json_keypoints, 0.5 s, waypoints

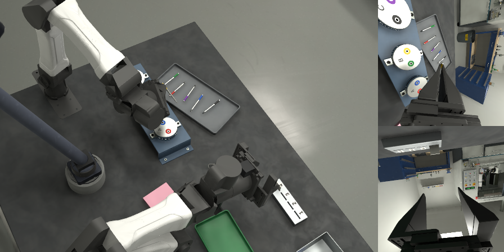R 348 -295 129, 97 0 -25, -2 100 -7, 75. L 277 65 135, 74 10 -67, 65 -34 67, 4. Camera -199 -674 1306, 33 43 -84, 83 -55 5
{"right": {"points": [232.0, -294.9, 159.1, 349.1, -342.3, 132.5, 347.3, -247.6, 125.6]}, "left": {"points": [187.9, 53.2, 214.7, 284.3, 60.7, 142.5, 268.8, 68.8, 126.6]}}

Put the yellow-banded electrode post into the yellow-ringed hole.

{"left": {"points": [167.8, 73.4, 214.9, 266.2, 75.6, 145.5, 255.9, 88.4, 134.1]}}
